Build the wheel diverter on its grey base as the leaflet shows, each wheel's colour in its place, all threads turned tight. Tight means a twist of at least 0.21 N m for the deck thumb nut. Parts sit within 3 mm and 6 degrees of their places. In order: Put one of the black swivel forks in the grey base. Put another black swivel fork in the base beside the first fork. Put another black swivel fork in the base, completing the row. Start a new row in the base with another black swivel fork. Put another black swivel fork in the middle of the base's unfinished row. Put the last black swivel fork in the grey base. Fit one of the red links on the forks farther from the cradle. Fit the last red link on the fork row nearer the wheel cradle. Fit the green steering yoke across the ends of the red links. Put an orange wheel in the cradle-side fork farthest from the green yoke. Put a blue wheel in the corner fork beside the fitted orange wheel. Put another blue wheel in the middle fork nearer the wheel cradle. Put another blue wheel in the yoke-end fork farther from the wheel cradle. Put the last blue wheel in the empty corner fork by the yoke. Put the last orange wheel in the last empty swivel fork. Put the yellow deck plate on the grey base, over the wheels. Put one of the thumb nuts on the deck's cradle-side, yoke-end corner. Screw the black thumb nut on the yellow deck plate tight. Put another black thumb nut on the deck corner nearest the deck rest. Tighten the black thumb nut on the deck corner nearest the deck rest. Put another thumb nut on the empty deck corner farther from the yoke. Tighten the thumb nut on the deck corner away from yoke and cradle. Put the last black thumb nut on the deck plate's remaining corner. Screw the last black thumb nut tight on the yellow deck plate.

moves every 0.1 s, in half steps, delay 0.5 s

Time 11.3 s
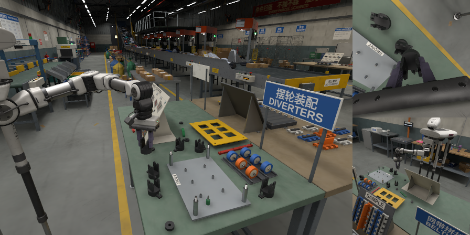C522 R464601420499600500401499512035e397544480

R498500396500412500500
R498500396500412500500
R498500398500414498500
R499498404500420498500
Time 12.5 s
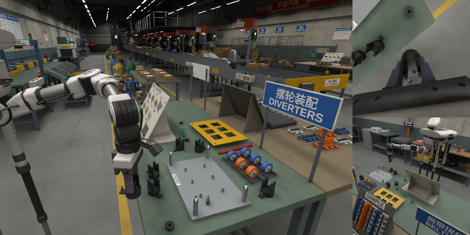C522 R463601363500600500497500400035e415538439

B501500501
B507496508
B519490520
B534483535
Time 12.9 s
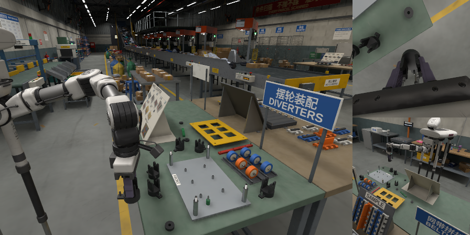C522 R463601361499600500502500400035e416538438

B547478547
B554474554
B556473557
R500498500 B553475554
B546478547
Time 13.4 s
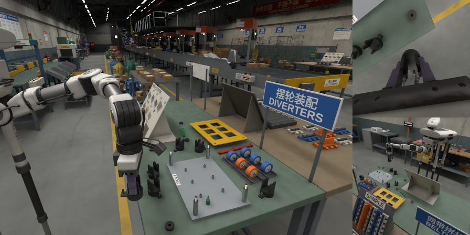C522 R472600368500600500506500400035e421538442

B534483535
R498496500500500498500 B520490521
hold
hold
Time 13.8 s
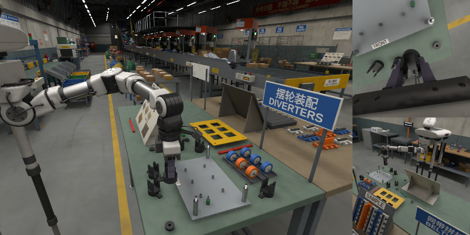C522 R497601388499600500520500402035e439538456

hold
hold
hold
hold
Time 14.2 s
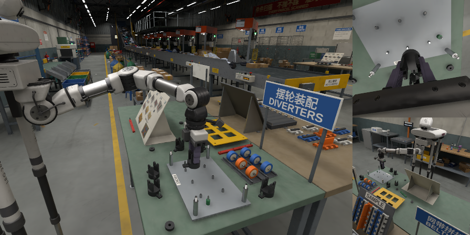C522 R513601403499600500529500404035e446538464

hold
R499524506
R497548512500498500500
R497570512
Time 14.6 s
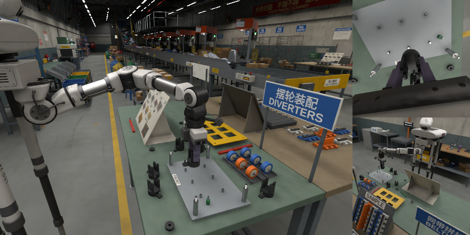C522 R512601402500600500528500404035e446538464

R497572506
R498562502
R500542500
R500520500
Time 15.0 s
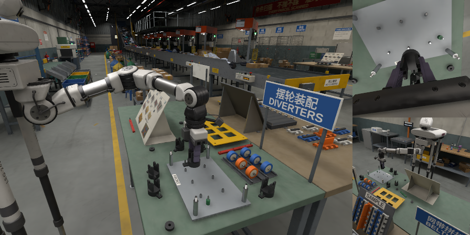C522 R512604403500600500528500404035e446540465

hold
R500500500
hold
hold
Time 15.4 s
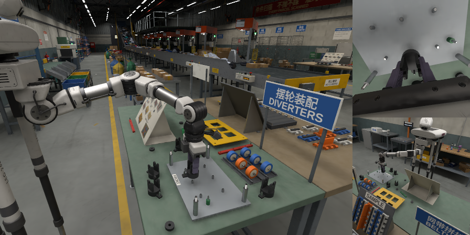C522 R512617404500600500529500404035e447546466

R500508502
R500516504498498498500
R500524504
R500524502
R500522500
R500518500
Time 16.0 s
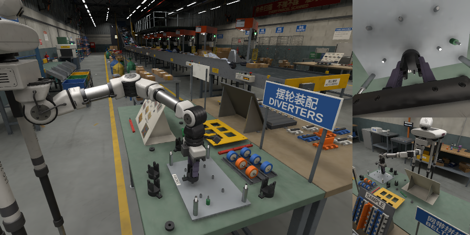C522 R512619404500600500529500404035e447547466

R500512500
hold
hold
R500502500500500500512
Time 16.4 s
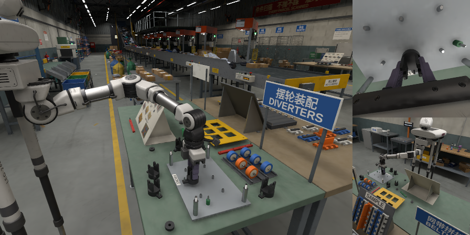C522 R512623405501600499530499405035e447549466

hold
hold
hold
hold
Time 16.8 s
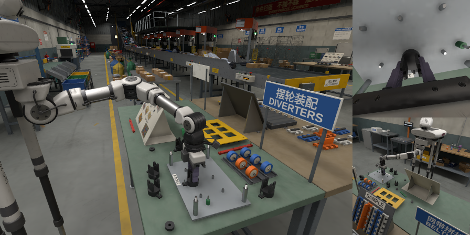C522 R512625405500600499530499405035e447550466

hold
R500486500
R500462500
R490434505500508500500
R471412513500522500500
R444416521500544500503
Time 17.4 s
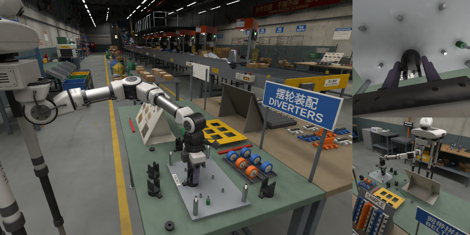C522 R512625405500600499530499405047e447550466

R417446532500564502500
R397478540500578502500
R392494543500584502500
R393502540500582502505
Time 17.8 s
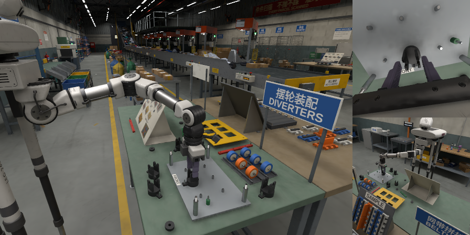C522 R509614406501600499524499403047e445544469

R397506538500578502500
R415518532500566502500
R440534522500546502500
R465544511500526502500e484532524
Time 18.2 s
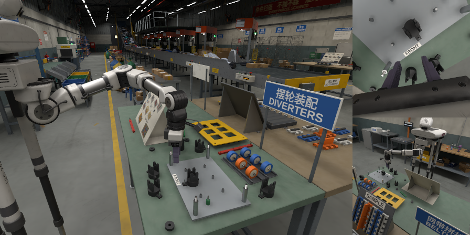C522 R490607413501600499475500403050e433538483

R484538504500512502500e497528510
R494524501
R500510500
hold
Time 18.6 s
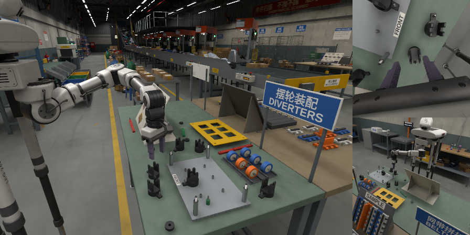C522 R473610420500600500435500424052e423540494

hold
hold
R500520500
R500540498500500498500
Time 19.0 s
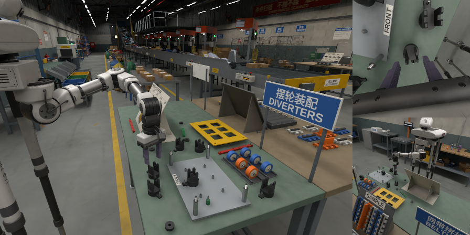C522 R471615421500600500431500428052e423543495

R500552498
R498548498
R498540500
R500530500500500500460
R500518500500500500460
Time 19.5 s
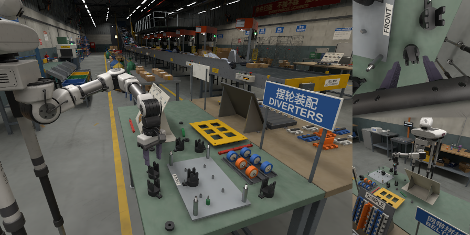C522 R471621420500600500431500428052e423545495

R500506500500500500460
hold
R500500502500500500460
R500500502500500500465
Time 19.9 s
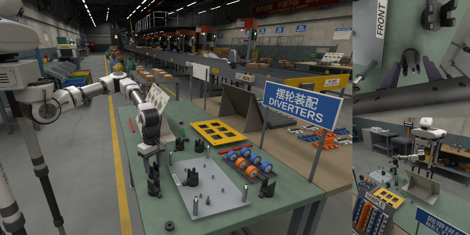C522 R471628420500600500431500428052e424549495

hold
R500500500
hold
hold
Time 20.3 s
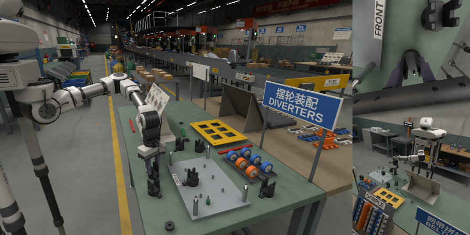C522 R471628420500600500431500428035e424550495

R500472500
R502438500
R504402500500498500500
R511388493500492500500
R536396474500476500500
R564422452500458500500
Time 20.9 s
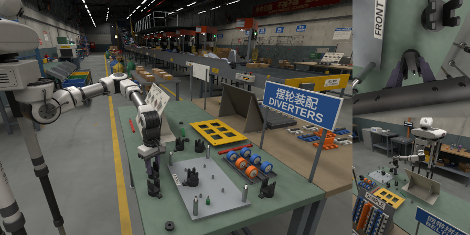C522 R471627420500600500431500428035e424549495

R588458435500444500500
R599484426500436500500
R603498424500432500500
R603502424500430498500
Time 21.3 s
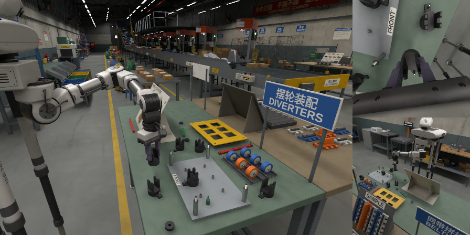C522 R474606419501600500436500423035e423538493

R605504424500430498500
R601508426500432498500
R586530438500442498500
R568556451500456496500
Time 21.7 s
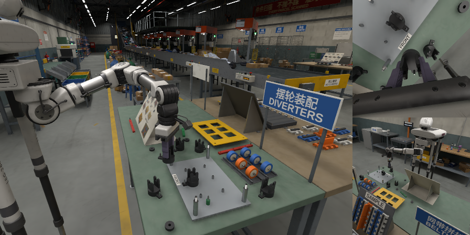C522 R493601404499600500474499404035e438536476

R540572472500474496500
R515572491
R502558500
R500540500
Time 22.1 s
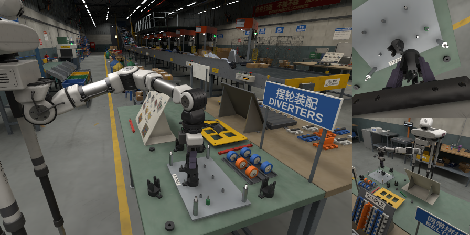C522 R514604388499600499523499403035e450539454

R500522500
hold
hold
hold
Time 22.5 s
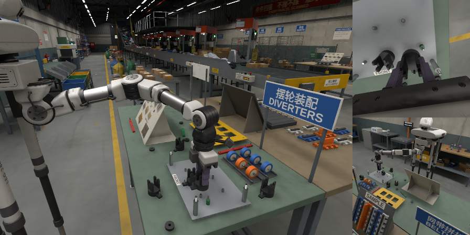C522 R518616386501600499531498405035e453546449

R498508500502500502500
R496518500
R496526500
R498526500
R498524500500502500500
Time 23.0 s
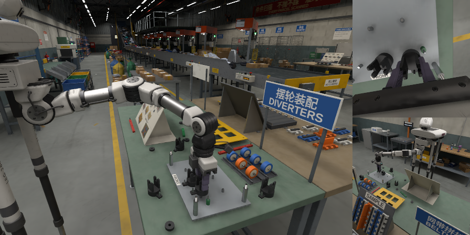C522 R518618386501600499530498405035e453548449

R500518500
R500510500
R500504500
hold
